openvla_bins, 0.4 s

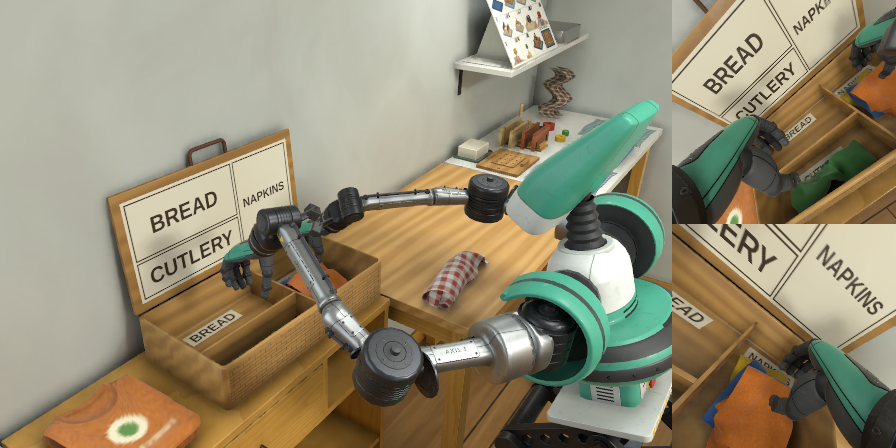R -75 91 1586, -8 85 51, -80 -37 48, 41, tips 15 19 124, 21 75 125, 4 75 125, -12 75 122, -28 77 109. L -165 127 1308, 0 88 47, 71 33 -62, 42, tips 15 -18 125, 21 -75 125, 4 -75 126, -12 -76 122, -28 -78 109. Base. Camera 1712, 0 -89 -46

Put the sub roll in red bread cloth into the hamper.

130 116 119 126 128 128 109 128 128 128 128 128 128 128 128 128 128 128 128 128 128 128 128 128 128 128 128 128 113 128 128 128 128 128 128 128 128 128 128 128 128 128 128 128 128 128 128
